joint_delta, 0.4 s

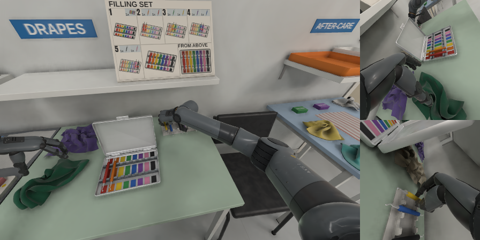R joints 59 33 -55 76 70 -37 -40, 739 -9 827, 49 5 -87, 20 96 17, 0, tips 16 36 123, 24 58 125, 6 44 64, -13 41 58. L joints -3 74 18 106 104 -81 -42, 478 429 911, -1 -1 -100, -58 82 0, 94, tips 17 9 123, 29 -102 125, 6 -102 125, -18 -102 121. Torso joints 556. Base. Head -8 38. Camera 136 -12 1323, 78 -11 -62, -14 -99 0

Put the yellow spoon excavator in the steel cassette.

R447591504667430487605500t503510497i499489496m500501499r500500500 L499500500500500500500499t500500500i500500500m500500500r500500500 E500500
